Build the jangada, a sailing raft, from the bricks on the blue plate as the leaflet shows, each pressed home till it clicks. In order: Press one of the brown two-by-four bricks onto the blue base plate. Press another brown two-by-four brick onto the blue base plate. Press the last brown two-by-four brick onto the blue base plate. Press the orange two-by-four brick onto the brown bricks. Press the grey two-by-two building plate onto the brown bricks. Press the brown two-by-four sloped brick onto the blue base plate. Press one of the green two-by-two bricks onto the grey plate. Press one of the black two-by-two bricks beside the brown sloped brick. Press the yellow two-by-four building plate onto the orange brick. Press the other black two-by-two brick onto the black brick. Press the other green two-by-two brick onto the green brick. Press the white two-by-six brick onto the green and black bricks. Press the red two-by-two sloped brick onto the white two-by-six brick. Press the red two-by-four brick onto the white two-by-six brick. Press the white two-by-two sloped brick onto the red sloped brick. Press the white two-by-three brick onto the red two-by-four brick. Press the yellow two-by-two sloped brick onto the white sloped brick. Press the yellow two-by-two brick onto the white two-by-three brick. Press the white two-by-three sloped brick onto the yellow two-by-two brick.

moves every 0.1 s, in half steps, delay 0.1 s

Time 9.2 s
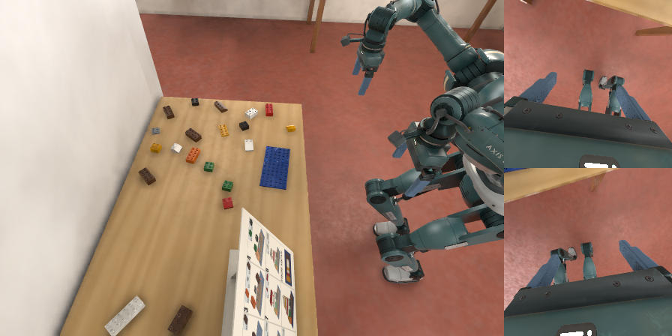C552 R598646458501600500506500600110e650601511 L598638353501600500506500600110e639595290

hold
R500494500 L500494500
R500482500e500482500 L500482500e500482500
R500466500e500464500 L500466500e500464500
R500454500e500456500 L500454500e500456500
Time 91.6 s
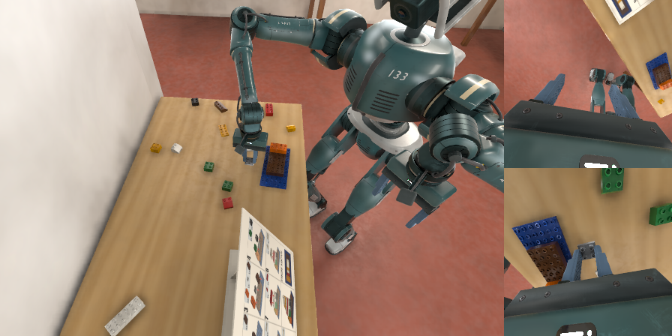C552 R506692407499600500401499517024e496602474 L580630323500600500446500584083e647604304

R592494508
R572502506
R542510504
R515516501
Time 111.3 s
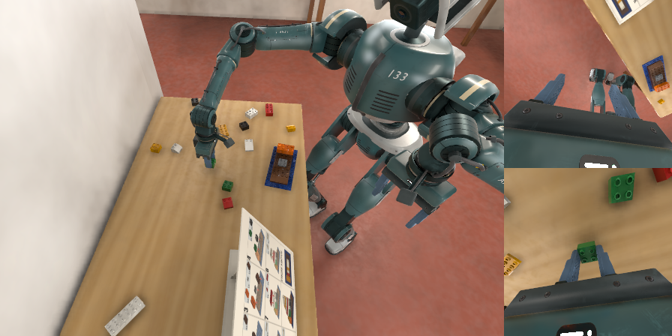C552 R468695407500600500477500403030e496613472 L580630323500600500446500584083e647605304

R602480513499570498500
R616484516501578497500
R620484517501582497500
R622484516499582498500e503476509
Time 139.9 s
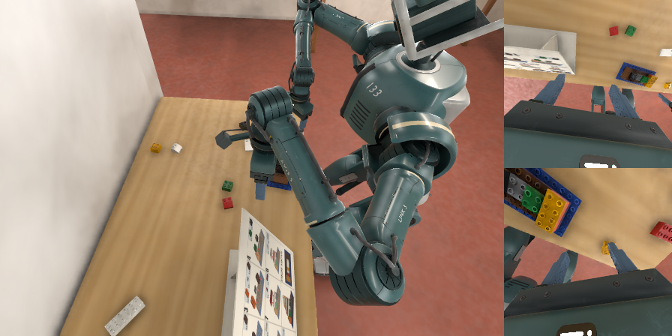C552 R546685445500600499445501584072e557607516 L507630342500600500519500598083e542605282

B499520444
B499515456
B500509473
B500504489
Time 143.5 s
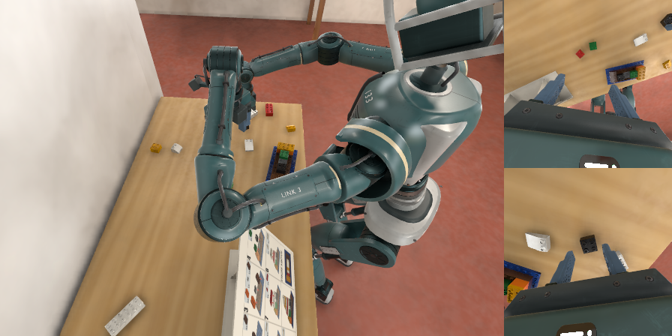C552 R497695461501600500454501589051e568620470 L488630375500600500564500577083e490604305

hold
hold
hold
R503514501
R503528501
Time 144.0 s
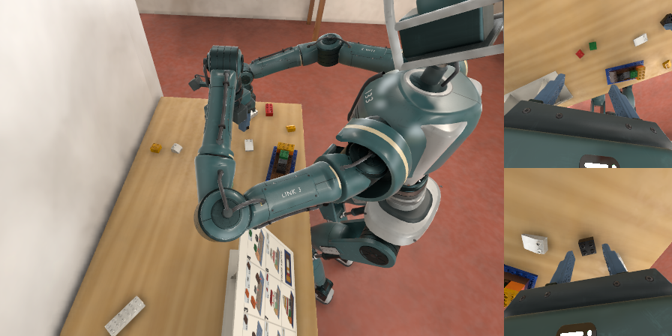C552 R496695461500600500454500589051e569621470 L488630375500600500564500577083e490604305

R503534501
R500528500
R500516500
hold
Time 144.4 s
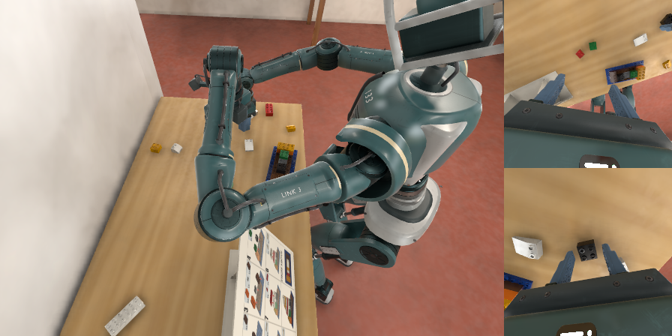C552 R497701462500600500454500589051e568624469 L488630375500600500564500577083e490604305

hold
R500500500500500500460
R500500500500500500460
R500500500500500500460
hold
R500500500500500500460
R500500500500500500460
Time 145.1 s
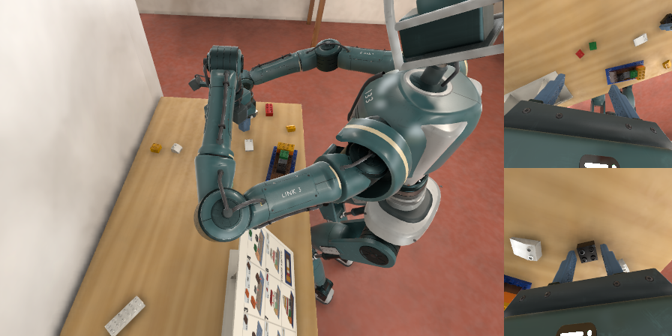C552 R497702462500600500454500589036e568625469 L488630375500600500564500577083e490604305

hold
hold
R500498500
R500488500
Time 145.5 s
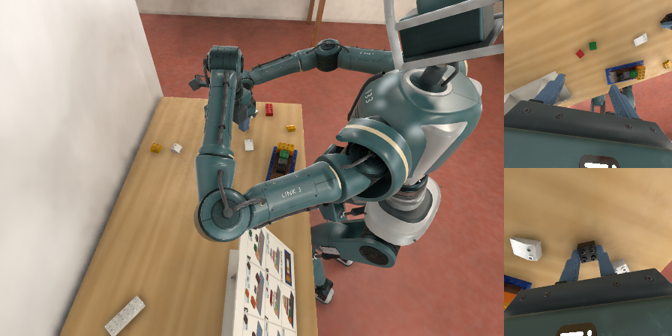C552 R497702461500600500454500589030e568625469 L488630375500600500564500577083e490604305

R501474497
R507464489500496500500
R515460476499490498500
R529464450499478498500e512466521
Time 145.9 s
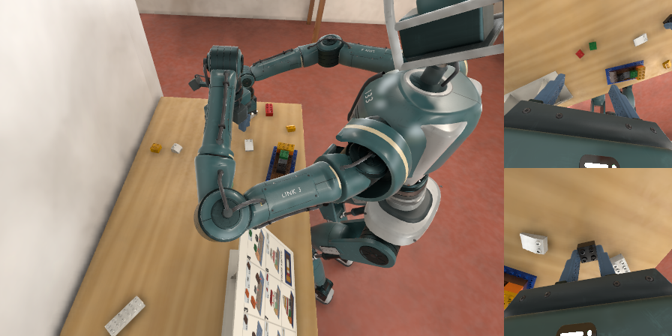C552 R498696460500600501452499588030e569622471 L488630375500600500564500577083e490604305

R544472425500470500500e515468524
R553478411500464500500e510474518
R557480403499460498500e503474508
R560484398499458498500e497480497
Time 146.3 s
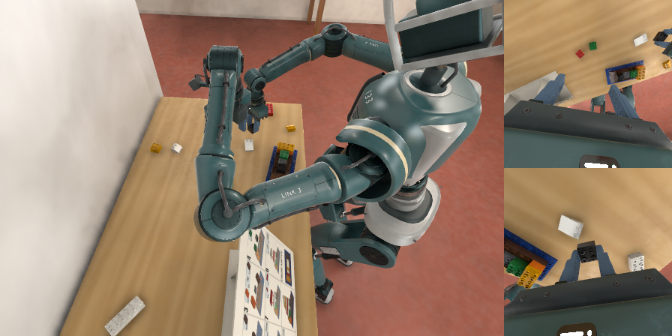C552 R507690443499600501433499574030e572615475 L488630375500600500564500577083e490605305

R560486398499458498500e492486490
R558484399499458498500e488486483
R558484399499460498500e483484476
R555486404499462498500
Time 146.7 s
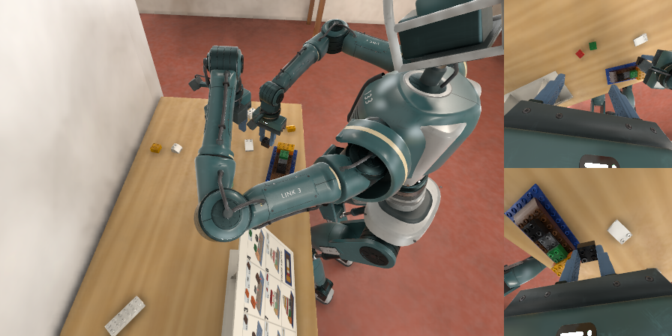C552 R522685418500600500411500546030e570610472 L488630375500600500564500577083e490605305

R550490412499464498500
R542498428500470500500
R532504446500476500500
R518512468
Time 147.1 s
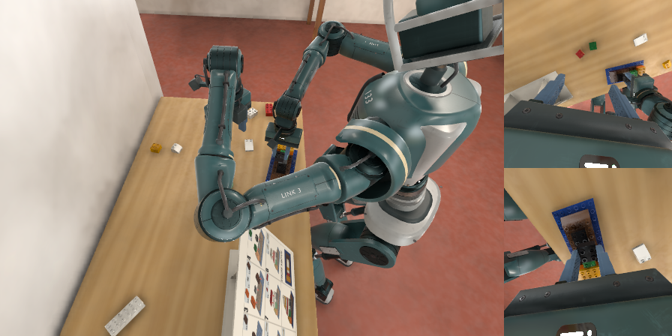C552 R530684403500600500404500526030e566609467 L488630375500600500564500577083e490605305

R507514489499496498500
R500512500
R498506501
R500504500
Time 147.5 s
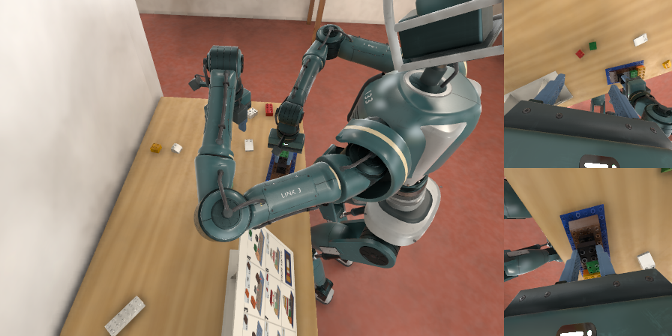C552 R531687401501600500403500523030e565611465 L488630375500600500564500577083e490605305

hold
hold
hold
R499502498499500503500
R498506494499498503500
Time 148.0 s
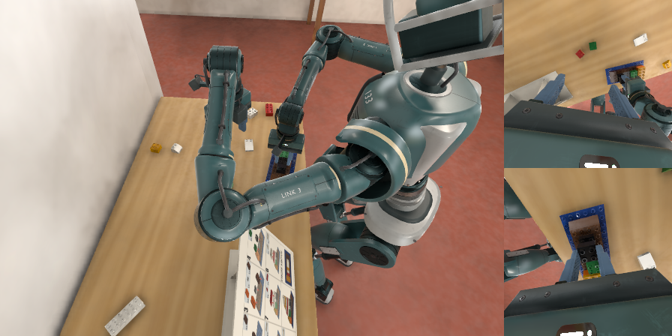C552 R531687401500600500403500523030e565612465 L488630375500600500564500577083e490605305

R499506496
R499506498
R500508500
R500508500
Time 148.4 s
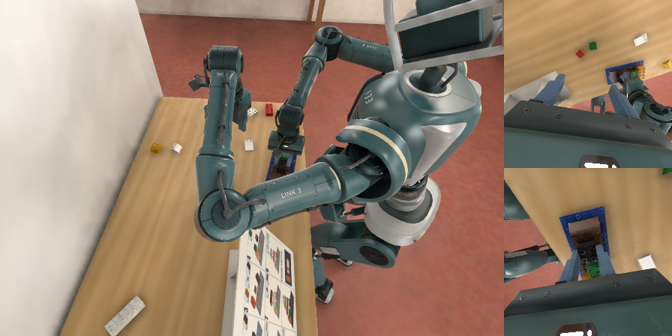C552 R531688400499600500402499522030e565612464 L488630375500600500564500577083e490605305

hold
hold
R500510500497500499500
R500516500
R500520500499502498500
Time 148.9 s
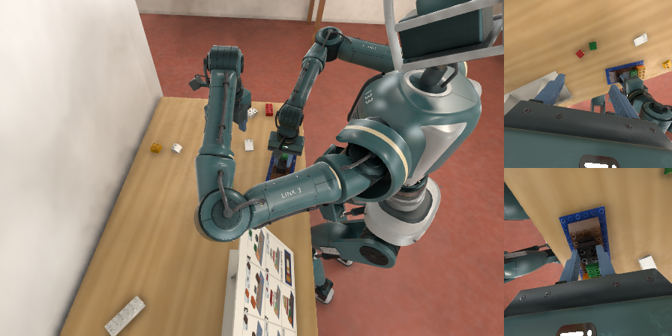C552 R531689400500600499402500522030e565613465 L488630375500600500564500577083e490605305

R500522500e495504493
R500524500
R500522500501500502500
R500516500
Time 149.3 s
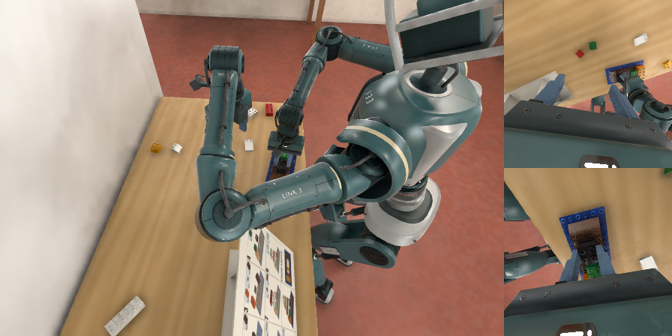C552 R531689400499600498403500522030e565612465 L489630375500600500564500577083e490605305

R500510500499500498500
hold
hold
R499504498502500499500
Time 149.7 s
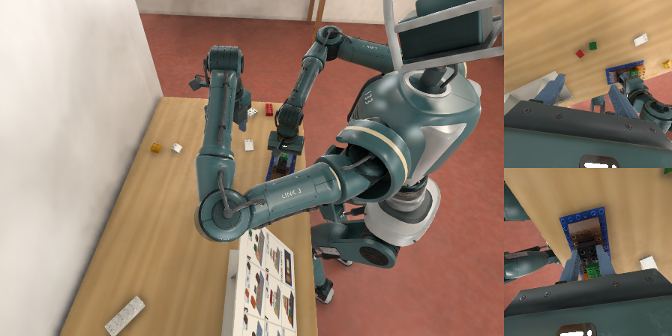C552 R531689400500600498403500522030e565612465 L488630375500600500564500577083e490605305

R497500499501500497500
hold
R500502500
R500510500
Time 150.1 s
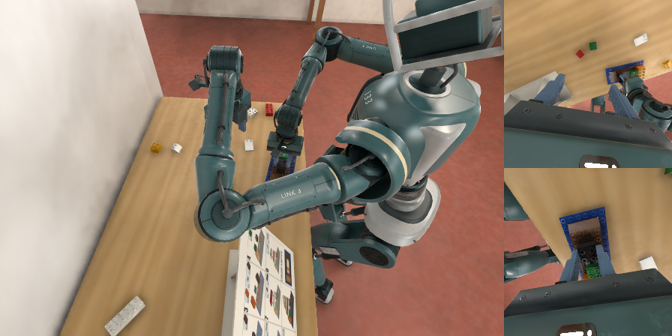C552 R531689400501600499402501522030e564612464 L488630375500600500564500577083e490605305

R502516499
R502518499501500497500
R500516500
R500516500501500497500
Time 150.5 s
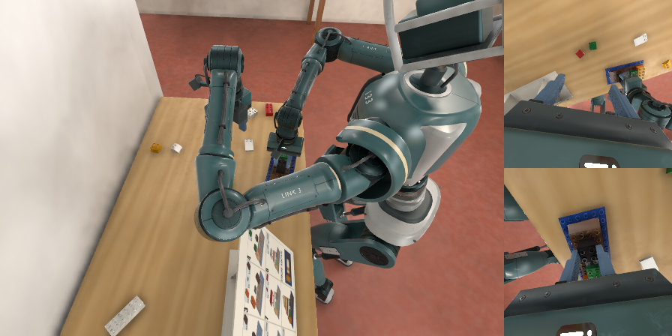C552 R531690400501600499403501522030e564613464 L489630375500600500564500577083e490605305

R502516499504500499500
R502516499503500501500
R503516501498500501500
R501516502496500499500
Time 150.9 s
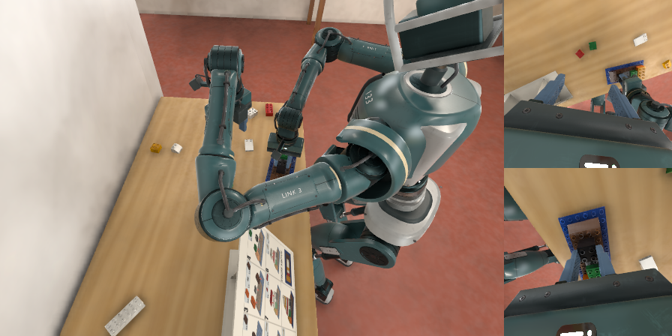C552 R531690400500600500403500522030e564613464 L489630375500600500564500577083e490605305

R501516502496500499500
R500516500497500499500
R500514500501500497500
R500508500
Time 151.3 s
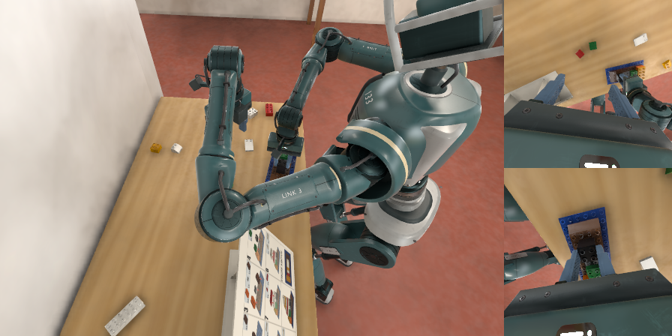C552 R531690400500600498403500522030e565613464 L489630375500600500564500577083e490605305

R503502501
R503500501
hold
R500500500
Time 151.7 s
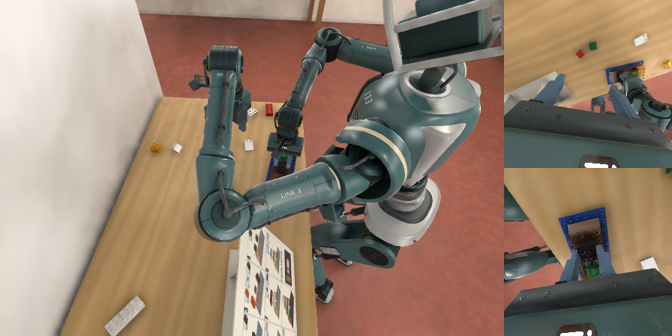C552 R531690400500600499403501522030e564613464 L488630375500600500564500577083e490605305

hold
R500500500502498499520
hold
R500500500500500500500
hold
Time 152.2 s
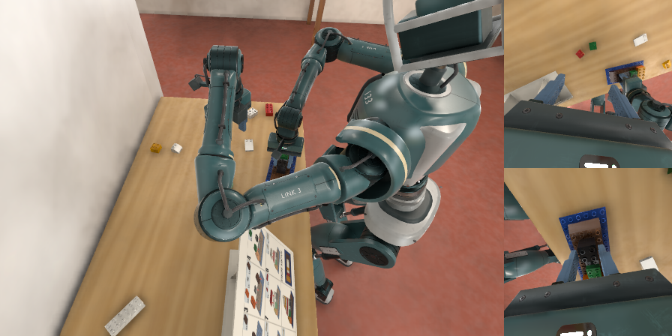C552 R531690400501600499402501521046e564613464 L488630375500600500564500577083e490605305

R500498500500502500500
R500490500500508500500
R501478502500516500500
R507462513500530500500
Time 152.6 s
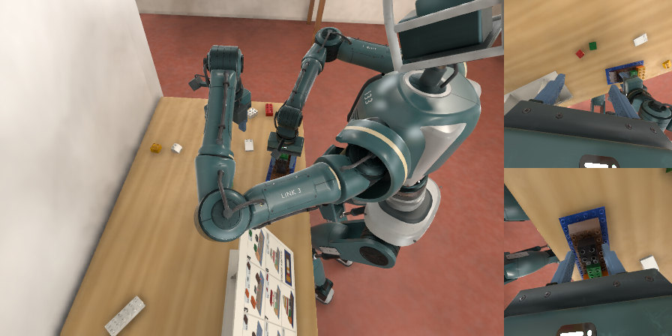C552 R531688400501600499403501526050e565612464 L488630375500600500564500577083e490605305

R515448524500546500500
R529442551500562500500e538454552
R543442574500572500500
R552442588500578500500
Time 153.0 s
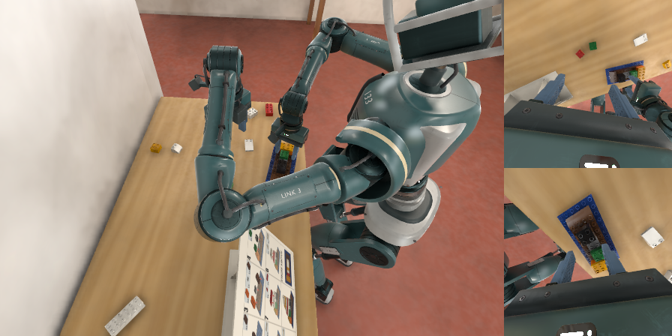C552 R535679406500600499416501555050e569606471 L488630375500600500564500577083e490605305

R556444593500582500500
R557446596500582500500
R557446596499582498500e604462565
R557448596499580498500e611464556
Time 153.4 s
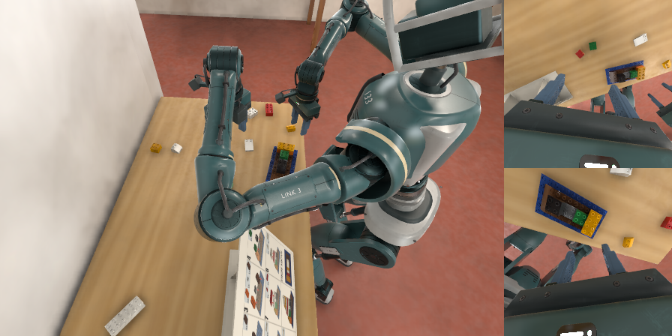C552 R548665428499600499470501595050e593595491 L488630375500600500564500577083e490605305

R558448598500580500500e618474547
R560448598499582498500e623480537
R557446596499582498500
R557446596501582497500
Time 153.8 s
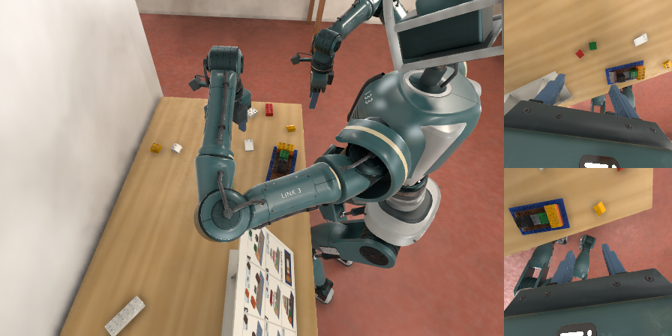C552 R561653450499600499531501595050e620590500 L488630375500600500564500577083e490605305

R557446596501582497500
R557446596499580498500
R555448597500578500500
R553452590500574500500e583508490
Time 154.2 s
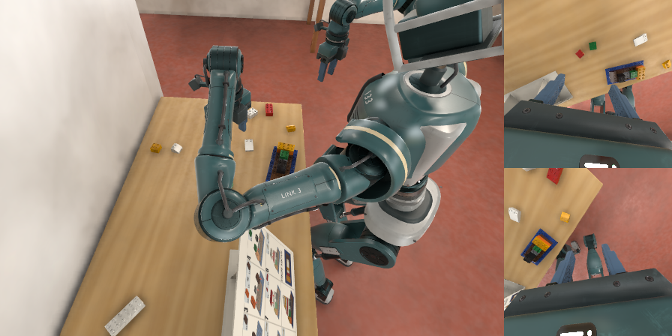C552 R573641470499600500580501560050e644592500 L488630375500600500564500577083e490605305

R547456579499566498500
R538464565499554498500
R529474551501542497500
R519482536502528499500
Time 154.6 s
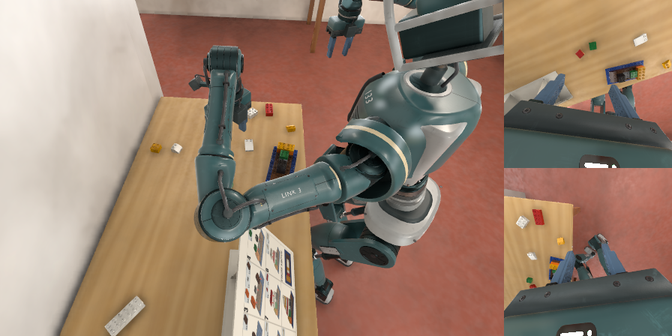C552 R582632486499600499598501519050e655594498 L488630375500600500564500577083e490605305

R512488521502518499500
R506494511
hold
hold
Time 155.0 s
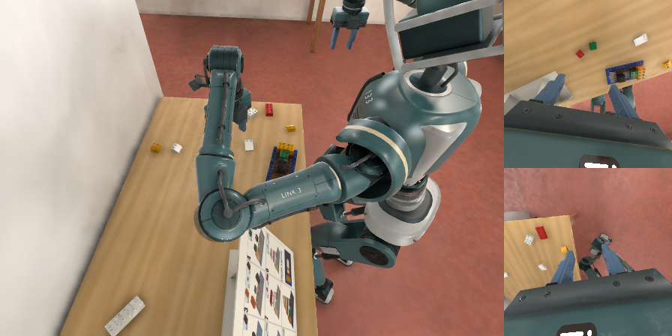C552 R585630490500600500600500507050e657594498 L488630375500600500564500577083e490605305

hold
L500496500499510498470
L501492502499520496500
L500490506495538493500e493492517
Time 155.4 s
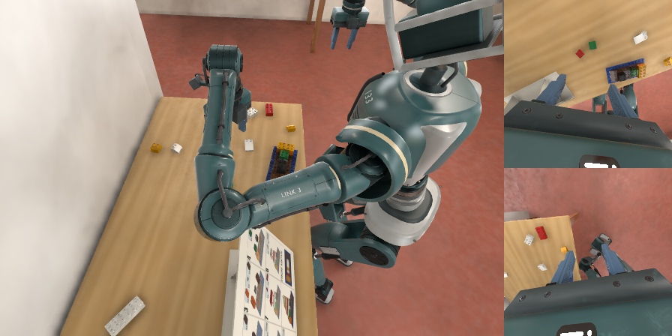C552 R585630490500600500600500507050e657594498 L488630375501600500568499573074e490604305

L497490510492556490500e493476524
L493492515490566489500e495460527
L488498521488572489500e495454534
L487510524486574490500e497450539
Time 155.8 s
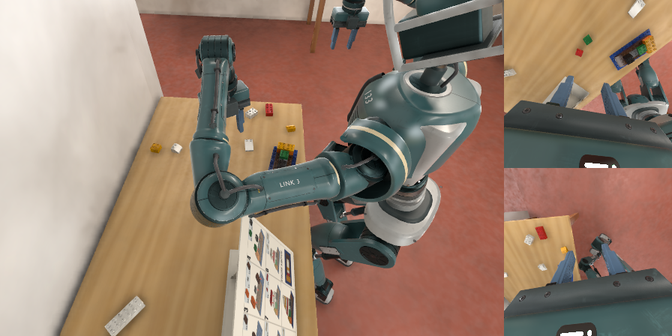C552 R585630490500600500600500508050e657594498 L487628378507599492592496538053e488600310

L485522524487572492500e500450542
L483550525487568494500e496472542
L485580522489560498500e489502540
L488606515491542499500e484530527
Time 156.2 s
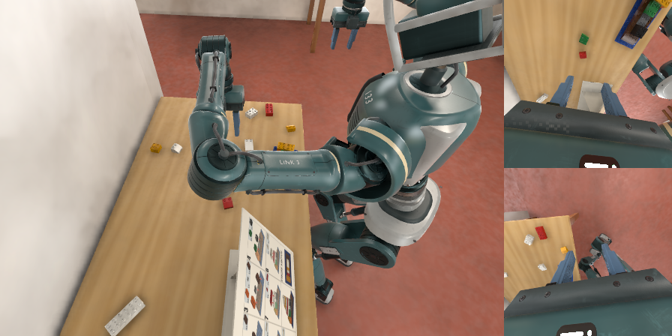C552 R585630490500600500600500508050e657594498 L484639384504597476598491482053e487591321

L494622508496524499500e485540518
L499628503e488542508
L500626500
L500624500
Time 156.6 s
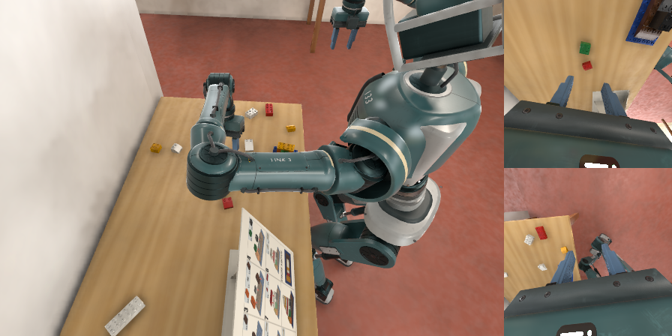C552 R585630490500600500600500508050e657594498 L483663385502596474596491472053e484598324

L501622502
L500606500
L500586500
L500558500
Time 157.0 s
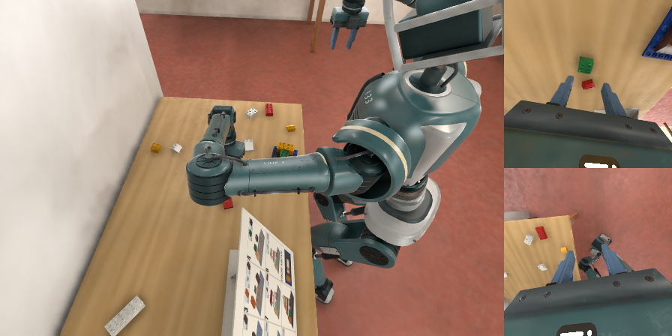C552 R585630490500600500600500508050e657594498 L483690385502596474596491472053e482611328

L500536500
L500516500
hold
hold
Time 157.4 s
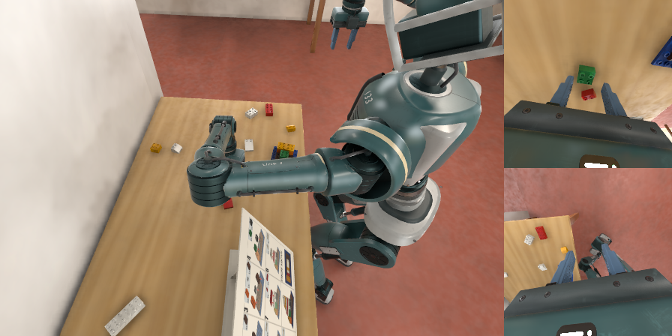C552 R585630490500600500600500508050e657594498 L483695385502597474596491472053e482613329

hold
L496512499
L494524500
L497530499
L500526500
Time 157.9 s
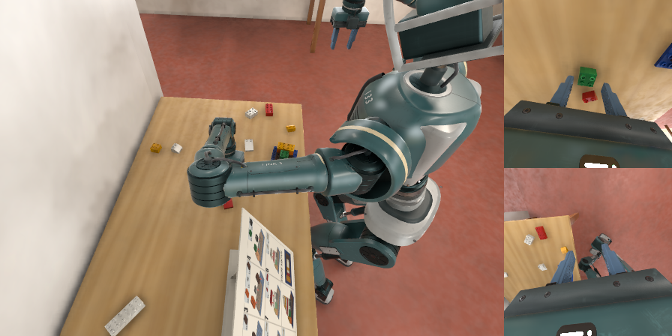C552 R585630490500600500600500508050e657594498 L483698385502597474596491472053e482614329

L500514500
hold
hold
L500500500500500500460
